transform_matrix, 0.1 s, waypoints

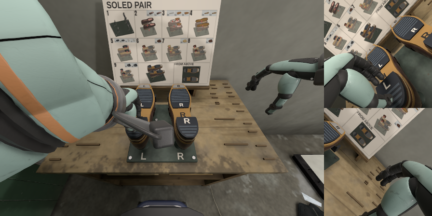R 429 -242 232, 0 0 -100, 100 0 0, 68, tips 12 -1 105, 18 80 106, 3 79 106. L 376 64 206, 0 0 -100, -100 -1 0, 27, tips 13 -20 104, 18 -60 106, 3 -59 106. Base. Head 0 33. Camera 236 -1 419, 64 0 -76, 0 -100 0
right matrix: -0.002 1.000 0.002 0.429 1.000 0.002 0.003 -0.242 0.003 0.002 -1.000 0.232; gripper: 0.068; thumb: 0.012 -0.001 0.105; index: 0.018 0.080 0.106; middle: 0.003 0.079 0.106
left matrix: 0.010 -1.000 -0.001 0.376 -1.000 -0.010 -0.002 0.064 0.002 0.001 -1.000 0.206; gripper: 0.027; thumb: 0.013 -0.020 0.104; index: 0.018 -0.060 0.106; middle: 0.003 -0.059 0.106
base: 0.000 0.000 0.000
head: 0.002 0.569

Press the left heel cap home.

right matrix: -0.008 1.000 0.008 0.429 1.000 0.008 0.004 -0.242 0.004 0.008 -1.000 0.232; gripper: 0.067; thumb: 0.013 -0.001 0.104
left matrix: 0.010 -1.000 -0.002 0.377 -1.000 -0.010 0.003 0.064 -0.004 0.002 -1.000 0.206; thumb: 0.013 -0.019 0.105; middle: 0.003 -0.059 0.105
head: -0.001 0.566
